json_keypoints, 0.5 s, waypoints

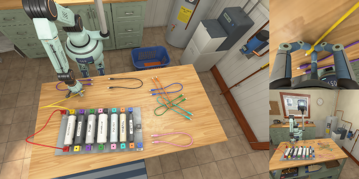R 398 -48 8, 0 -1 -100, -84 -54 1, 14, tips 0 -18 133, 8 5 133, -15 9 132. Base. Camera 884 261 937, -42 12 -90, 18 98 4
{"arm": {"points": [398.3, -46.8, 128.1, 412.2, -39.4, 8.0, 383.9, -57.4, 8.3], "thumb": [0.0, -18.1, 132.9], "index": [7.8, 4.7, 133.5], "middle": [-14.7, 8.9, 132.4]}, "base": [0.0, 0.0, 0.000]}

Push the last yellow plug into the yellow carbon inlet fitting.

{"arm": {"points": [398.0, -46.7, 128.3, 406.3, -42.9, 8.2, 389.4, -53.6, 8.4], "thumb": [0.0, -12.1, 130.5], "index": [2.6, 1.6, 128.6], "middle": [-8.1, 4.4, 129.2]}, "base": [0.0, 0.1, 0.000]}
